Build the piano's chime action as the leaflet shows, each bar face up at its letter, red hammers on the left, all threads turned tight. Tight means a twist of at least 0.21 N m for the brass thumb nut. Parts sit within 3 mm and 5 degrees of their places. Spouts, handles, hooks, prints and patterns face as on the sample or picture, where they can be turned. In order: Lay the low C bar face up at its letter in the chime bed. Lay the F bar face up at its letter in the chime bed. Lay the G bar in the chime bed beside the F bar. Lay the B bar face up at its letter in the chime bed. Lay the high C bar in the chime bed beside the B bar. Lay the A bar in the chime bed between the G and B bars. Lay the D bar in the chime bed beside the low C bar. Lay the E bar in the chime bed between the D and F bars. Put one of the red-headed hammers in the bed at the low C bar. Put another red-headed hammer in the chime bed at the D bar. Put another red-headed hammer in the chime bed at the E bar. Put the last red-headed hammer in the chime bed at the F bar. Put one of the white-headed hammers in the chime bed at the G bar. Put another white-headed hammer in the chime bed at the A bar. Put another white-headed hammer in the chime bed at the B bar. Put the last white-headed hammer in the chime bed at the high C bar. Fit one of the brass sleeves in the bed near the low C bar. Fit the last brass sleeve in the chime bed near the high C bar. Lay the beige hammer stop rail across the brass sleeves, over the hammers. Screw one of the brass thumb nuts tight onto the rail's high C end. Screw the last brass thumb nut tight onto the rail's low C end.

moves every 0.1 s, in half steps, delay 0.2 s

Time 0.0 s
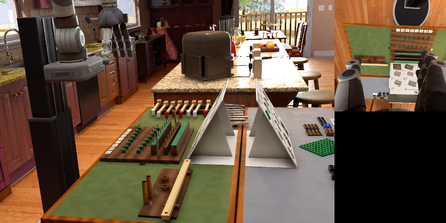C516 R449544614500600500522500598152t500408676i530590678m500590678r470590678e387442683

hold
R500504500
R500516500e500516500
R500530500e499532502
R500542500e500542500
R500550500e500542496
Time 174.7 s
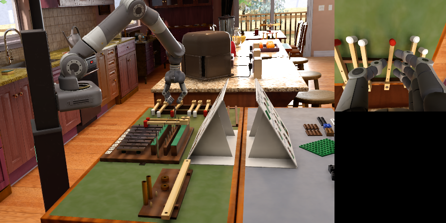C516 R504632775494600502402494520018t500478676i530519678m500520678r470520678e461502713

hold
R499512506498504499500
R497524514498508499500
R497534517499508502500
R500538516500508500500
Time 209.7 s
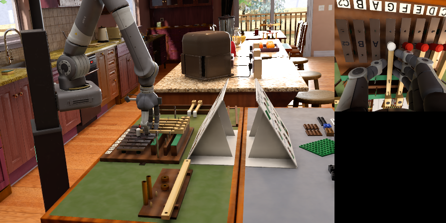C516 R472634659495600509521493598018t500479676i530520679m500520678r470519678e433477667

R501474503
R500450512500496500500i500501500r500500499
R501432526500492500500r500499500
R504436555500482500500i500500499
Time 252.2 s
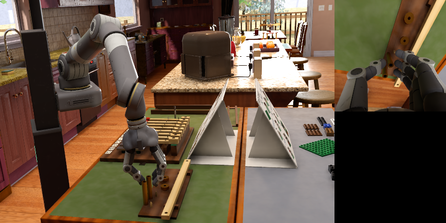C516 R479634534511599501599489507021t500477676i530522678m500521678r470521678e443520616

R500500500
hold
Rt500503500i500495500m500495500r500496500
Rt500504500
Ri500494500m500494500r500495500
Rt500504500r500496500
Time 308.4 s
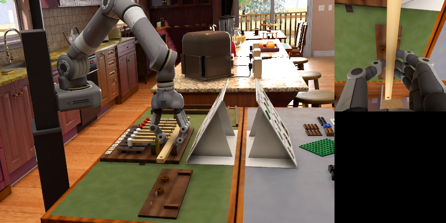C516 R499614569504600492598494480020t500477675i530520678m500520678r470521678e450497648

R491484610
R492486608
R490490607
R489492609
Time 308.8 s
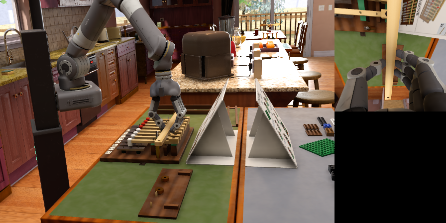C516 R497608596504600493598495480020t500477675i530520678m500520678r470521678e442483666

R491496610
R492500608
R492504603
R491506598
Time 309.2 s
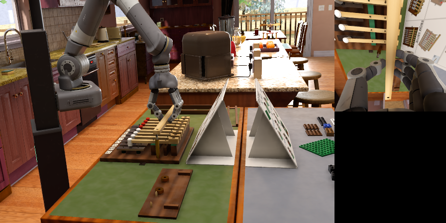C516 R495607617504600493598495480020t500477675i530520678m500520678r470521678e435477675

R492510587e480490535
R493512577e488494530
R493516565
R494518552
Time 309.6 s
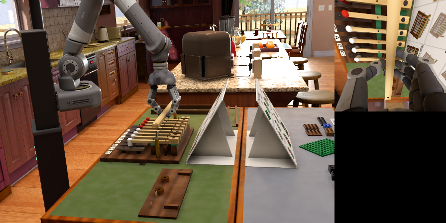C516 R493609638504600493598495480020t500477675i530520678m500520678r470521678e429474683

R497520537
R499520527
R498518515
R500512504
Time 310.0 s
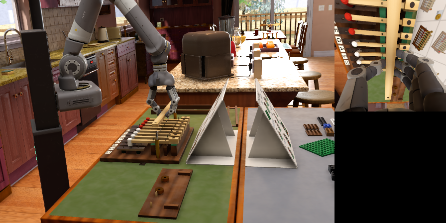C516 R492613650503600493598495480020t500477675i530520678m500520678r470521678e428473687

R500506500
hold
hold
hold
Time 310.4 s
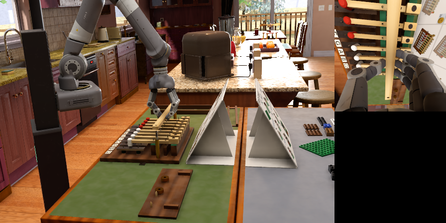C516 R492616652503600493598495480020t500477675i530520678m500520678r470521678e430474688

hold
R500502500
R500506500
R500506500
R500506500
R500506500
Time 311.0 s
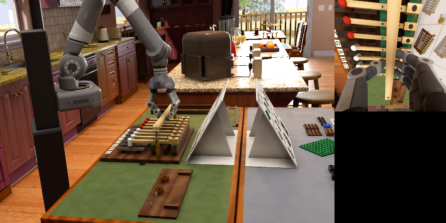C516 R492616652503600493598496480020t500477675i530520678m500520678r470521678e431474688

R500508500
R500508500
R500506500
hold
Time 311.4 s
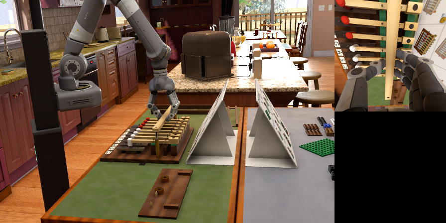C516 R492618652503600493598495480020t500477675i530520678m500520678r470521678e432475688

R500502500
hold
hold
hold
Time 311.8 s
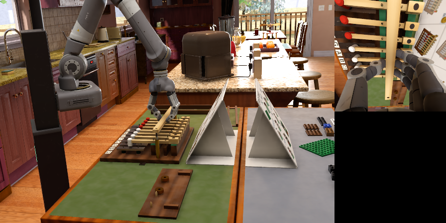C516 R492619652503600493598495480020t500477675i530520678m500520678r470521678e433475688

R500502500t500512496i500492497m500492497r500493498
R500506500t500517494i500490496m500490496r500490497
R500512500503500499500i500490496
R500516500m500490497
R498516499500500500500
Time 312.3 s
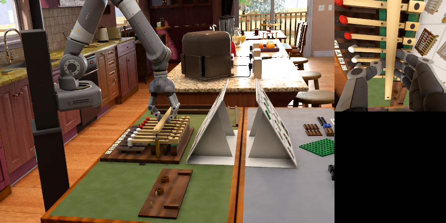C516 R492620652503600493598495480019t500478675i530520678m500520678r470520678e434476688

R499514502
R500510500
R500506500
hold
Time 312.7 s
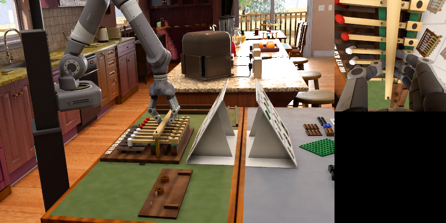C516 R492623652503600494598495480019t500478675i530520678m500520678r470520678e436477687

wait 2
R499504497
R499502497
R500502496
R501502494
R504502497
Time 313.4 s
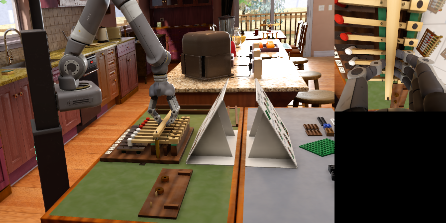C516 R492623652504600494598495480018t500478675i530520678m500520678r470520678e436477687

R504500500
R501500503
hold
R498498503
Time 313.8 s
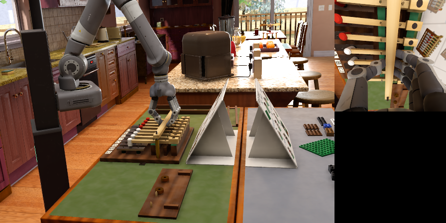C516 R492624651503600494598496480019t500478675i530519678m500519678r470519678e437477687

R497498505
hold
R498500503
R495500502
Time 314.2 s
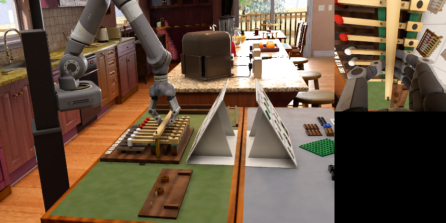C516 R492624652504600494598495480019t500478675i530519678m500519678r470520678e437477687

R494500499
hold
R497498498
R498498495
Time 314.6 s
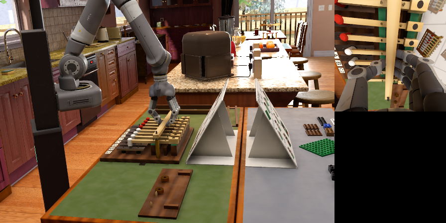C516 R492624652504600494598495480018t500478675i530520678m500520678r470520678e436477687

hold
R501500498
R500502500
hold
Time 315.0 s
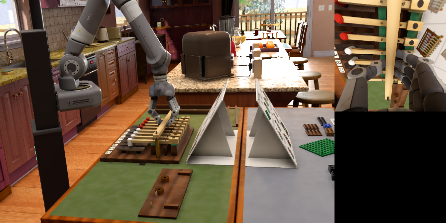C516 R492624652504600494598495480018t500478675i530520678m500520678r470520678e437477687

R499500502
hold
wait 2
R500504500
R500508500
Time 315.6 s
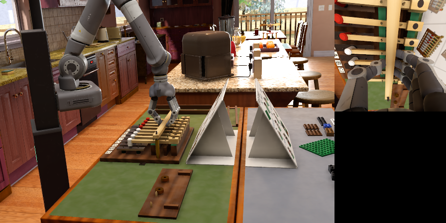C516 R492624652504600494598495480018t500478675i530520678m500520678r470520678e437477687

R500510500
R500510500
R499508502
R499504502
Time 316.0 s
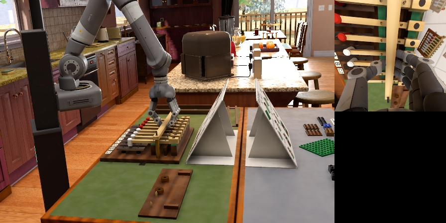C516 R492626652503600494598495480018t500478675i530520678m500520678r470520678e438478687

R500502500
hold
hold
Rt500513495i500493497m500492497r500493497
Rt500504498i500497499m500497499r500497499
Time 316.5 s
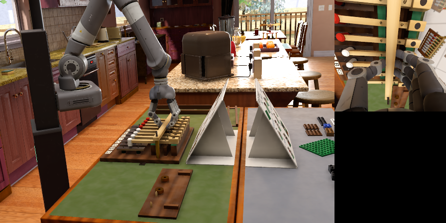C516 R492627652504600494598495480019t500478675i530520678m500520678r470520678e439479686

Rt500499500i500501500m500501500r500501500
Rt500498500i500502500m500502500r500502500
Rt500497500i500503500m500503500r500504500
Rt500496500i500504500m500504500r500504500
Rt500488500i500512500m500512500r500512500
Rt500483500i500517500m500517500r500517500
hold
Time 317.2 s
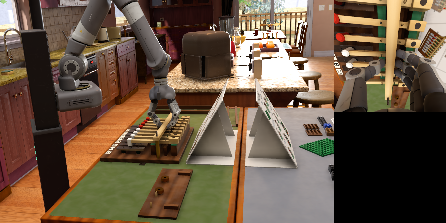C516 R492627652503600494598495480028t500473676i530524678m500524678r470524678e439479686

Rr500508500
hold
hold
Rm500501500
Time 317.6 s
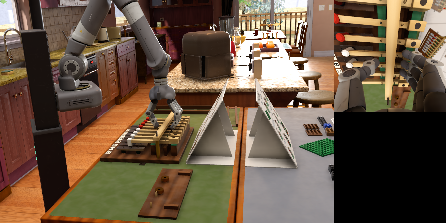C516 R492627652503600494598495480059t500458676i530540678m500540678r470540678e439479686

R500498500
hold
R500492500
R500484500
R500474500
R500466500
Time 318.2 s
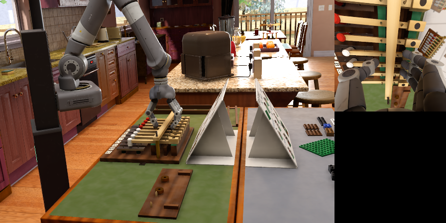C516 R492626652503600494598495480060t500457676i530540678m500540678r470540678e438478686

R500470500
R500480500
hold
R500498500
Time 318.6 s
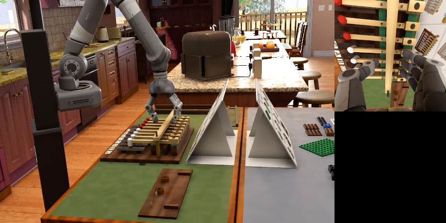C516 R492620652504600494598495480060t500457676i530540678m500540678r470540678e433476687

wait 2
Rt500497501i500505501m500503501r500505501
Rt500486504i500522503m500515503r500522503
Rt500467504i500549499m500532503r500549499
Rt500456500i500564488m500540500r500564488
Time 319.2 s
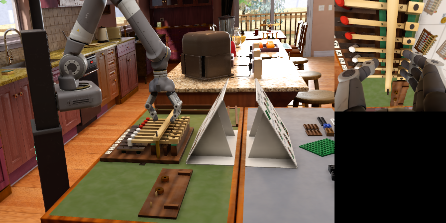C516 R492619652504600494598495480061t500457676i530541678m500541678r470541678e433475687

Rt500464497i500553481m500534497r500554481
Ri500530484m500520496
Rt500491497i500516489r500516489
Ri500510493r500511491
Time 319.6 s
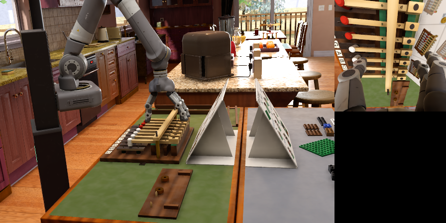C516 R492619652504600494598495480149t500413678i530610668m500586680r470611668e433475687

Ri500507494
R499496497t500507499m500492500
R501488494t500511499m500488500r500503497
R501484487500498500500t500510499m500489500
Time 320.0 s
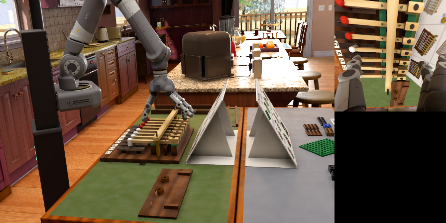C516 R492619652504600494598495480152t500408676i530623658m500590678r470622660e433475687

R499482477500494500500t500509499m500490499
R499480465502492501500t500508500m500489500
R498478455501492503500t500507500m500489500
R499480444499492502500t500506500m500488500
